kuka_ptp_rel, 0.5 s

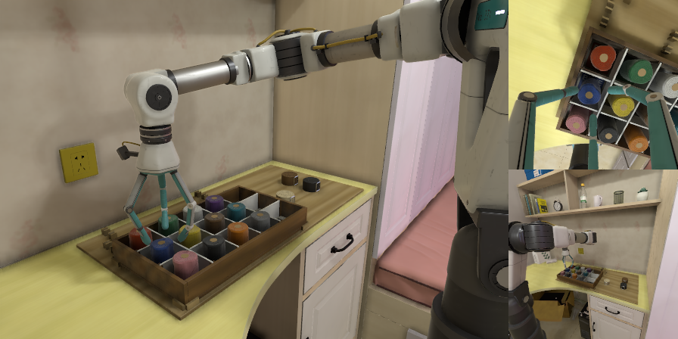R joints 80 32 -91 81 -99 81 -8, 572 -98 103, 0 0 -100, -54 -84 0, 63, tips 0 -38 199, 33 19 199, -33 19 199. Torso joints 392. Base. Camera 199 515 494, 26 -91 -34, -96 -28 0

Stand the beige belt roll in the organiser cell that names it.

PTP_REL {A1 0.49, A2 16.45, A3 -1.36, A4 11.73, A5 0.56, A6 -1.62, A7 -4.60}
GRIP(109.6)
SET_thumb({thumb_x 0.0, thumb_y -18.1, thumb_z 0.1})
SET_index({index_x 14.3, index_y 9.0, index_z 0.1})
SET_middle({middle_x -16.7, middle_y 9.8, middle_z 0.1})
